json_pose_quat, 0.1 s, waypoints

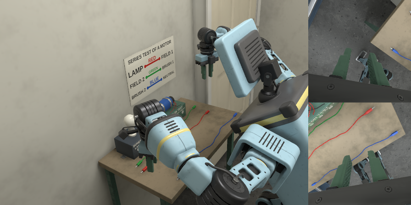R 515 -171 280, 0 0 -100, -38 -93 0, 32. L 372 476 242, 7 -1 -100, 39 -92 4, 32. Base. Camera -124 1005 872, 57 -66 -48, -79 -61 -10
{"right": {"position": [0.515, -0.171, 0.280], "rotation": [0.000, 0.981, -0.192, 0.000], "gripper": 0.032}, "left": {"position": [0.372, 0.476, 0.242], "rotation": [0.014, 0.979, 0.200, 0.031], "gripper": 0.032}, "base": [0.000, 0.000, 0.000]}

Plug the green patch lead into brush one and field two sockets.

{"right": {"position": [0.531, -0.181, 0.269], "rotation": [0.000, 0.973, -0.232, 0.002]}, "left": {"position": [0.366, 0.482, 0.223], "rotation": [0.059, 0.976, 0.206, 0.028]}}
